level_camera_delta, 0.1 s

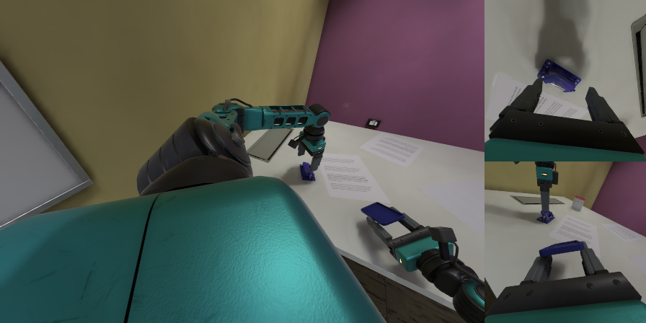R 392 410 274, -5 24 97, 88 -45 16, 54. L 269 420 552, 13 98 15, -28 -11 95, 84. Camera 489, 0 61 79, 100 0 0

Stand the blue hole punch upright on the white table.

R500500500500500500490 L498503499495517506500
